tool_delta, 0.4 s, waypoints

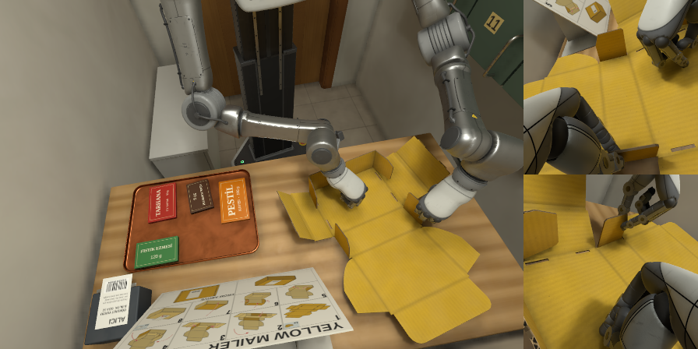R 216 735 363, 4 99 10, 76 4 -65, 0, tips 22 47 87, 19 49 134, 7 47 80, -11 43 72. L 393 680 286, 17 98 14, 74 -22 63, 0, tips 17 -42 134, 18 -56 136, 7 -48 68, -11 -46 61. Base. Camera 751, -6 85 52, 100 7 0

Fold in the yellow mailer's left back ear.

R497498517501499501500t500501501i495535504m500500500r500500500 L535516493499487497500t504468484i507534481m500500500r500499500 B500500500
